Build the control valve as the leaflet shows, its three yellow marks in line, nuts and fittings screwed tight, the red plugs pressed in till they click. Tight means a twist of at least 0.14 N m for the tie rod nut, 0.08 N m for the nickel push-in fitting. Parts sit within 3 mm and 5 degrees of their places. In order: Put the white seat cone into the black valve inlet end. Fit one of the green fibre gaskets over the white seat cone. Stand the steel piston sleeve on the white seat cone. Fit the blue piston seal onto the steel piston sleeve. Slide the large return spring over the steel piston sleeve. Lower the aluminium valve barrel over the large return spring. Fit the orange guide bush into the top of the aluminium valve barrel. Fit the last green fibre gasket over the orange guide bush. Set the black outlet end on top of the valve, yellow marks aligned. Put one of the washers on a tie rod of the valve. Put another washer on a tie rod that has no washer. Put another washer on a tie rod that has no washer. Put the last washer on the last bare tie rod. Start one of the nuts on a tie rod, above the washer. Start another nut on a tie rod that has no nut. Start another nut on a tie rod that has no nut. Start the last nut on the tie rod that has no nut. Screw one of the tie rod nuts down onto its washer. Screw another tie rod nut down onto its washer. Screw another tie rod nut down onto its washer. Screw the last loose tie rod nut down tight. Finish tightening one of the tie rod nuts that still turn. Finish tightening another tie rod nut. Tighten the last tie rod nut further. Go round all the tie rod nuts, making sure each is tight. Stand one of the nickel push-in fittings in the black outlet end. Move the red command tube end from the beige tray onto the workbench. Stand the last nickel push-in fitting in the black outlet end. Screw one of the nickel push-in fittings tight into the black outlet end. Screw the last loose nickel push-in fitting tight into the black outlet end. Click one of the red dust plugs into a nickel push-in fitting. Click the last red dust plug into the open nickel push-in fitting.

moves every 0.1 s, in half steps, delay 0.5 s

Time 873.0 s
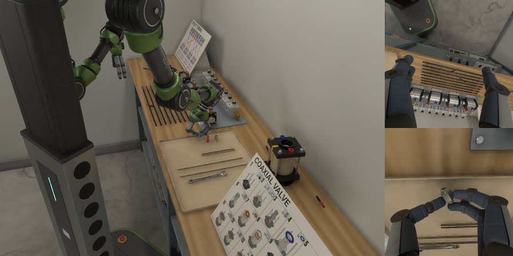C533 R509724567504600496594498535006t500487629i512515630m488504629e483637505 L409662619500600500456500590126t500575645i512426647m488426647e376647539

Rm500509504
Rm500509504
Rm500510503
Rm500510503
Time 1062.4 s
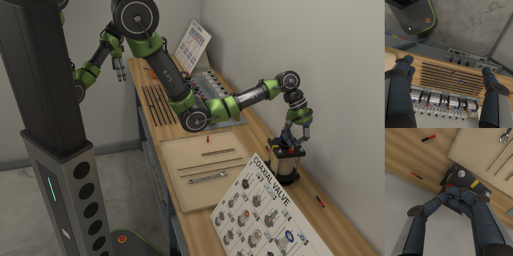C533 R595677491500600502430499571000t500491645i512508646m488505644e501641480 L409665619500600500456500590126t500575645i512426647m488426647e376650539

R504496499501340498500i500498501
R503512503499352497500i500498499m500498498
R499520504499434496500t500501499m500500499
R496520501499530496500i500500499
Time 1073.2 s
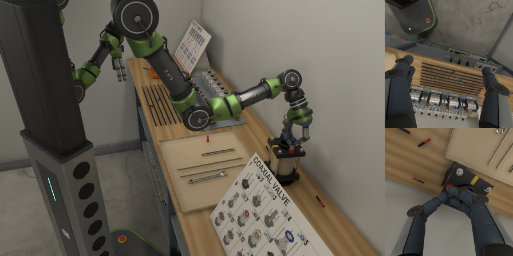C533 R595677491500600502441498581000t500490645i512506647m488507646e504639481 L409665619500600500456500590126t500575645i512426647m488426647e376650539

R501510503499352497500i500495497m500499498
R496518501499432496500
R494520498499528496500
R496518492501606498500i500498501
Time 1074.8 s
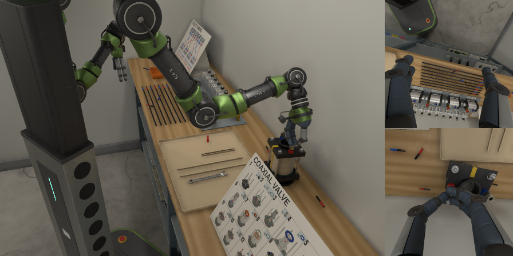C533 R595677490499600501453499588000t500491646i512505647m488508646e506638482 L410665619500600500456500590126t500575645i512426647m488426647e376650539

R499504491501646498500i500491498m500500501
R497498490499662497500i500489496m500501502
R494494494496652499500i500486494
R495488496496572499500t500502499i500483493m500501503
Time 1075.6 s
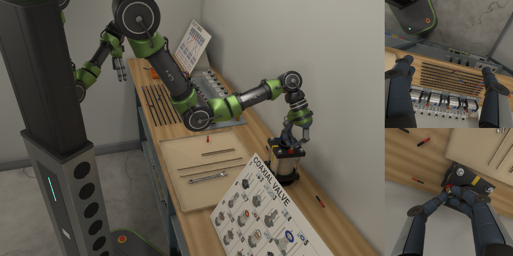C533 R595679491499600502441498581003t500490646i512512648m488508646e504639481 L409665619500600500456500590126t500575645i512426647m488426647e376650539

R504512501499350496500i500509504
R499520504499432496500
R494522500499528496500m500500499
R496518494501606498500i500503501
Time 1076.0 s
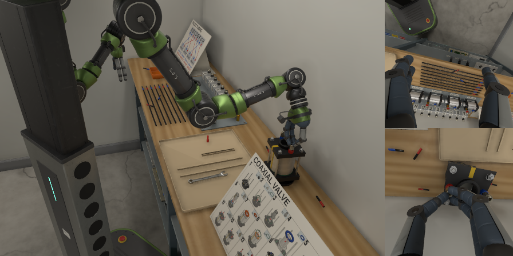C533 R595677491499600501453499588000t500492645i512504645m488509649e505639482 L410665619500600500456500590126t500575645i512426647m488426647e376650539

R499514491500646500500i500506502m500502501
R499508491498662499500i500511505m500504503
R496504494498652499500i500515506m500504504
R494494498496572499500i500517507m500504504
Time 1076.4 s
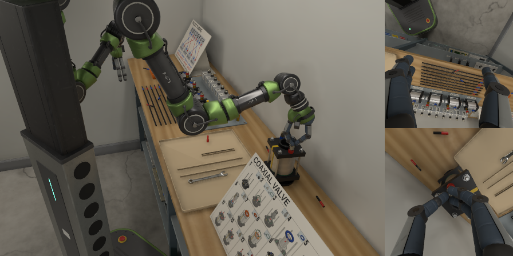C533 R596677491499600501405499532000t500491646i512506646m488508646e498642478 L409665619500600500456500590126t500575645i512426647m488426647e376650539

R497486501498476499500i500520507m500502503
R503484503498396499500
R508486503500356500500i500502501m500497497
R504496506501340498500i500502500m500499497
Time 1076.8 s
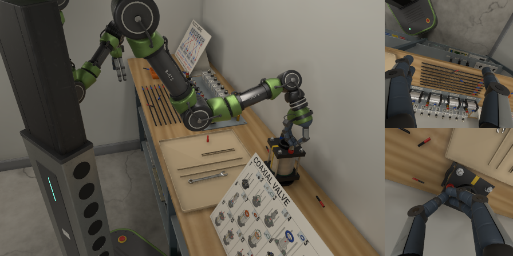C533 R595678491500600502441498581000t500491646i512503644m488508646e504639481 L409665619500600500456500590126t500575645i512426647m488426647e376650539

R499506508499350497500m500500497
R494512506499432496500i500504500m500499497
R493516502499528496500i500506501m500496496
R495514496501606498500i500509502m500494496
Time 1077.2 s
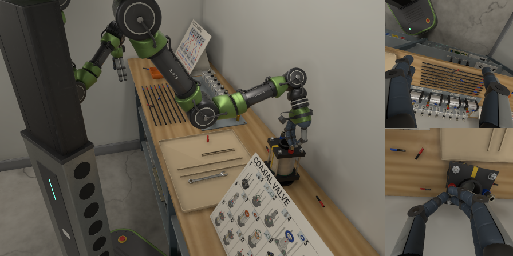C533 R595677490500600501453499588001t500491646i512507647m488511650e506639482 L410665619500600500456500590126t500575645i512426647m488426647e376650539

R498508493501646498500
R498502493500662500500i500506505m500497503
R495498496498652499500i500505504m500493501
R494492498496572499500t500500499m500491500
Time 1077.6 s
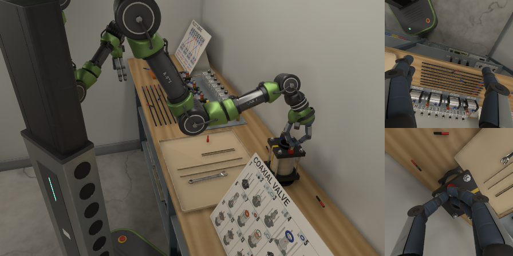C533 R596678491499600500405499532000t500491646i512505645m488510647e498643478 L409665619500600500456500590126t500575645i512426647m488426647e376650539

R497486501496476499500i500509505m500491500
R504484499498396499500i500513506
R509484499500356500500i500516506m500494498
R506494500501340498500t500500501i500505501m500504498
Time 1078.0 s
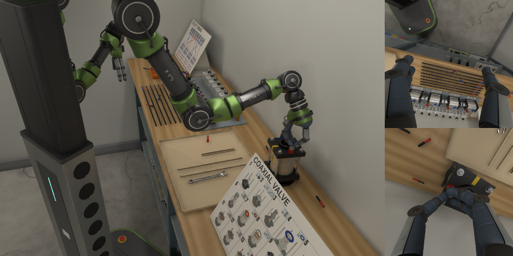C533 R595678491499600501433499574000t500491646i512504643m488509645e504639481 L409665619500600500456500590126t500575645i512426647m488426647e376650539

R502506505499352496500i500507500m500509499
R496514505499432496500i500508500m500509499
R491518501499528496500i500510501m500508498
R493514496501606498500i500511503m500503498
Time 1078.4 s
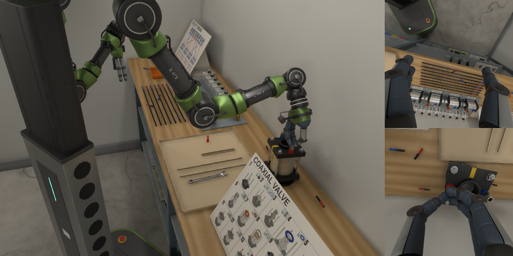C533 R595677491499600501452499588000t500491645i512504646m488506649e505639482 L410665619500600500456500590126t500575645i512426647m488426647e376650539

R496508492500648500500i500512505m500499499
R498498495498664499500
R492490497496654499500t500502499i500492499m500491501
R494480498496572499500i500486497m500494501
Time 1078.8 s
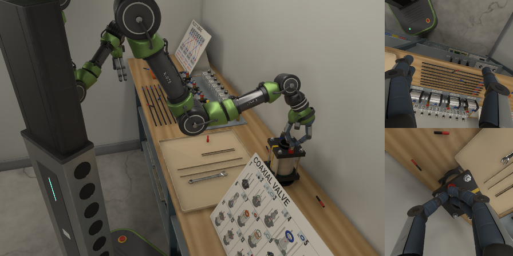C533 R596678491499600500405499532001t500491646i512507645m488511647e498643478 L409665619500600500456500590126t500575645i512426647m488426647e376650539

R497472497498476499500t500503498i500486497
R498476499498396499500t500504498i500484496
R497486501498364499500i500483494
R498494499499390497500t500500501i500483492
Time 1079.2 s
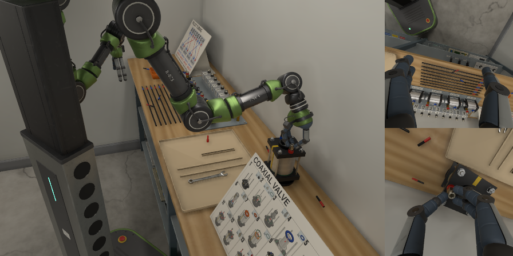C533 R596679491499600502441498581009t500490646i512518648m488513646e504640481 L409665619500600500456500590126t500575645i512426647m488426647e376650539

R500498500499432497500t500498501i500495497
Ri500504501
Ri500507502
Ri500507502
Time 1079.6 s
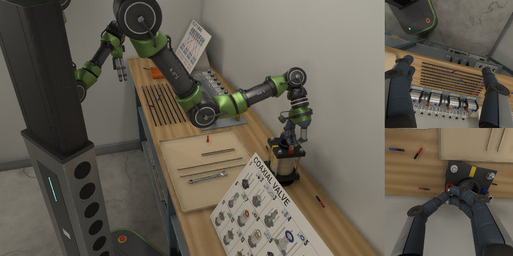C533 R595677491499600501452499588000t500492645i512509648m488508647e506638482 L409665619500600500456500590126t500575645i512426647m488426647e376650539

hold
Ri500503501
hold
hold
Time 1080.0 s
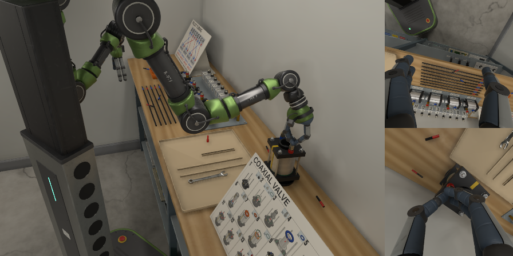C533 R595676491500600500418499557000t500491645i512500644m488508647e500642479 L409665619500600500456500590126t500575645i512426647m488426647e376650539

hold
hold
hold
hold
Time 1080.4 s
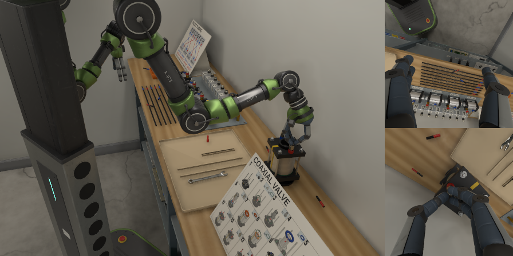C533 R595676491500600500417500555000t500491645i512507646m488508647e500642479 L409665619500600500456500590126t500575645i512426647m488426647e376650539

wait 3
R498506499500450500500
R499512502500416500500
R498518499501458498500
R497518497501538498500
R498510493501610498500m500501500
R501506490500648500500
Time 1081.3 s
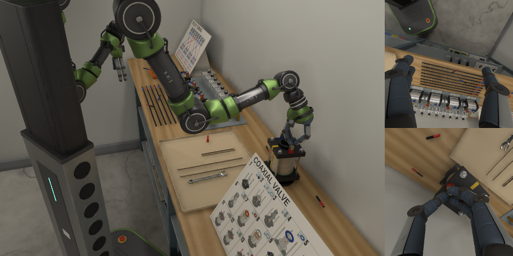C533 R595676491500600500417500555000t500491645i512508647m488508647e500642479 L409665619500600500456500590126t500575645i512426647m488426647e376650539

R499502491498662499500i500502501m500502501
R494498494496652499500t500501501i500503501m500502501
R494490498496572499500i500504502m500501501
R497484501496476499500i500505502m500499501
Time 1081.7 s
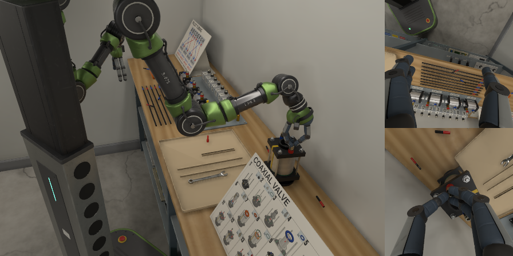C533 R595678492500600500405500532000t500491645i512508647m488507646e497643478 L409665619500600500456500590126t500575645i512426647m488426647e376650539

R503482499498396499500
R507482498498356499500t500500499i500499500m500498499
R504496499501340498500
R501510503499352496500i500497499
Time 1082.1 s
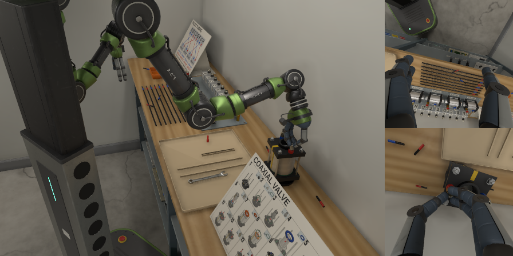C533 R595678491500600502459498591000t500491646i512507646m488509647e506638482 L409665619500600500456500590126t500575645i512426647m488426647e376650539

R497520501499432496500
R496520499499528496500
R498514495501606498500m500501500
R499506491500648500500
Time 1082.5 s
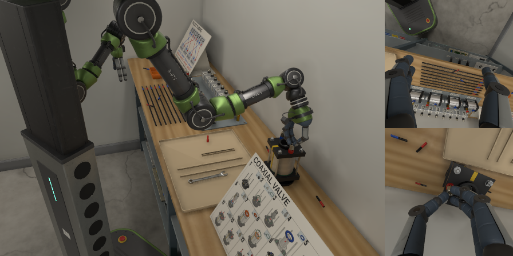C533 R595676491499600501435499576001t500491646i512511648m488509648e503640481 L410665619500600500456500590126t500575645i512426647m488426647e376650539

R498502493498664499500i500502500m500502501
R494498494496654499500i500504501m500502502
R494490498496572499500i500506502
R497484501496476499500i500507503m500501502
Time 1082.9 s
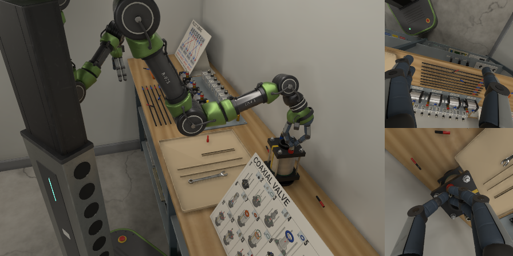C533 R595678491500600500407500536000t500491645i512508647m488507646e498643478 L409665619500600500456500590126t500575645i512426647m488426647e376650539

R502480501498396499500
R507482498500356500500i500498500m500498499
R504496499501340498500
R502512501499352496500
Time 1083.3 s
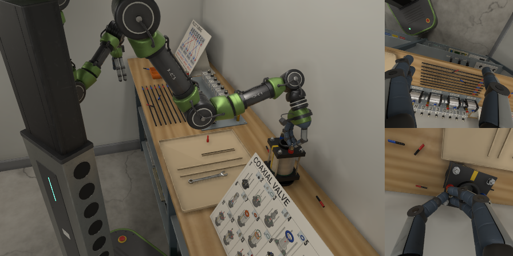C533 R595678491499600502450498587000t500491645i512506646m488508646e506638482 L409665619500600500456500590126t500575645i512426647m488426647e376650539

R497520501499434496500i500498499
R496520499499530496500
R496512494501606498500
R499508491501646498500
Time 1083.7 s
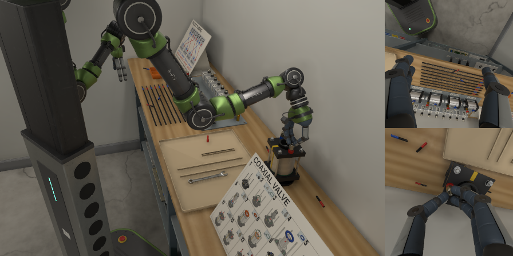C533 R595677491499600501444499583003t500491645i512513648m488510648e503640481 L410665619500600500456500590126t500575645i512426647m488426647e376650539

R498502493498662499500i500502501m500501500
R494498494496654499500i500503501m500502500
R494492498496572499500i500505502m500502501
R498484499498476499500t500501500i500506503m500501501
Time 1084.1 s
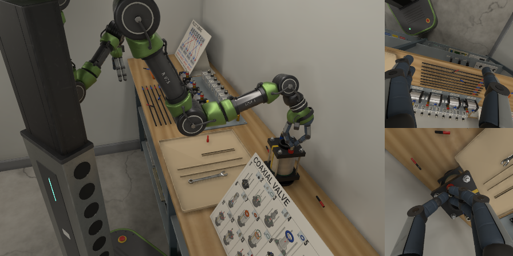C533 R595678491500600500407500537000t500491645i512508647m488508647e498643478 L409665619500600500456500590126t500575645i512426647m488426647e376650539

R503480499498398499500
R507482498500358500500i500500501m500498500
R504496499499342497500t500499500i500497499
R501512503499352497500t500499500
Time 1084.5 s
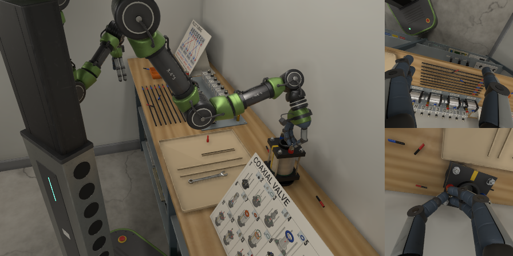C533 R595678491500600502458499591000t500491645i512507646m488508646e506638482 L409665619500600500456500590126t500575645i512426647m488426647e376650539

R497520503499432496500
R494522500499528496500i500499499
R496514494501606498500
R499508491500646500500i500499499m500501500
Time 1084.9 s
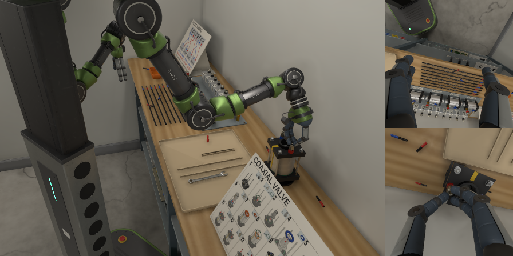C533 R595676491499600501436499576002t500491645i512511648m488509647e503640481 L410665619500600500456500590126t500575645i512426647m488426647e376650539

R499502491498664499500t500501500i500502500m500502501
R494498494496654499500t500502500i500503501m500503501
R494490498496572499500t500503500i500504502m500503502
R498484499498476499500i500505503
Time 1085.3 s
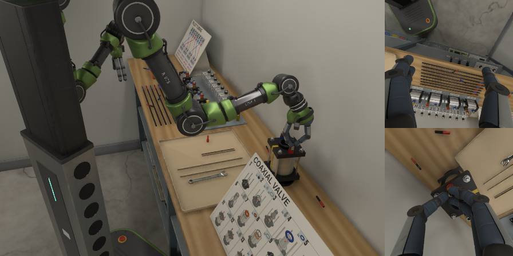C533 R595678491500600500407500536000t500491645i512508647m488507646e498643478 L409665619500600500456500590126t500575645i512426647m488426647e376650539

R503480499498396499500
R507482498500356500500t500498500i500499500m500498499
R504496499499342497500t500498500
R501512503499352496500
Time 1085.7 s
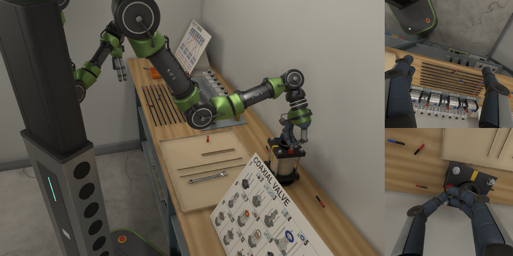C533 R595678491500600502459499591000t500491646i512507646m488508646e506638482 L409665619500600500456500590126t500575645i512426647m488426647e376650539

R497522503499434496500
R494522500499528497500
R496514494501606498500i500498499
R499506491500646500500i500499499m500500501
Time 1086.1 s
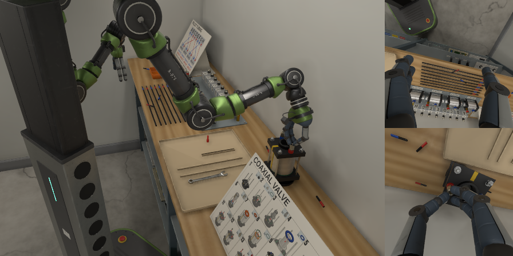C533 R595676491499600501435498576001t500492646i512511648m488510648e503640481 L410665619500600500456500590126t500575645i512426647m488426647e376650539

R498502493498664499500m500501502
R494498494496654499500t500502499i500502500m500501502
R495490496496572499500t500503499i500503501m500502502
R498484499496476499500i500504502m500502502
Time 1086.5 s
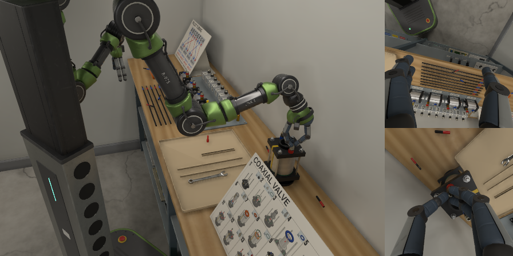C533 R595678491500600501407500536000t500491646i512508647m488508646e498643478 L409665619500600500456500590126t500575645i512426647m488426647e376650539

R503482499498398499500
R507482498500356500500t500499500i500499500m500499498
R504496499501342498500m500498498
R501510503499352497500
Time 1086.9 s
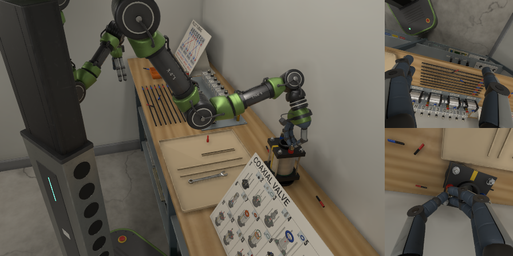C533 R595678491500600502459498591000t500490646i512507646m488508647e506638482 L409665619500600500456500590126t500575645i512426647m488426647e376650539

R497522503499434496500
R494522500499528496500
R496514494501606498500
R501506490500646500500i500498499m500501501
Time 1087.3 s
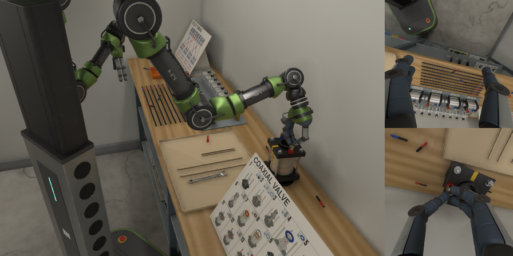C533 R595677491499600501435499576000t500493645i512510647m488509648e503640481 L410665619500600500456500590126t500575645i512426647m488426647e376650539

R498504493498662499500i500500501m500503502
R493500496496652499500t500501501i500502501m500503503
R497490497496572499500i500503502m500503503
R501480496496476499500i500505503
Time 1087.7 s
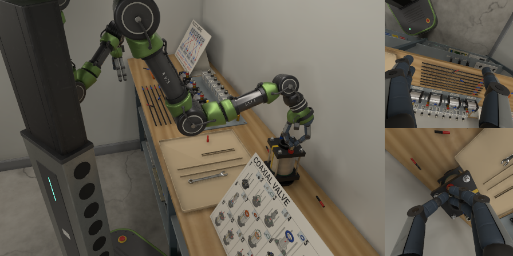C533 R595678491500600501407499537000t500491645i512508647m488507646e498643478 L409665619500600500456500590126t500575645i512426647m488426647e376650539

R502482501498398499500
R499486504499364497500t500500499i500501499m500496496
R497492503499390497500i500498497m500496497
Ri500498498m500498498
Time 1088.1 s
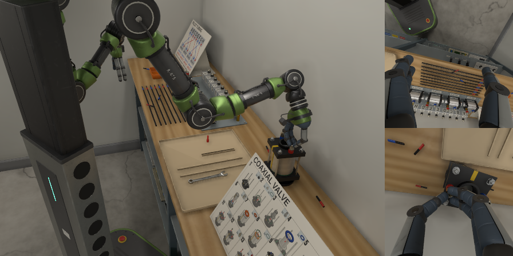C533 R595678491500600502450498586000t500490645i512506646m488508646e506638482 L409665619500600500456500590126t500575645i512426647m488426647e376650539

hold
hold
hold
hold
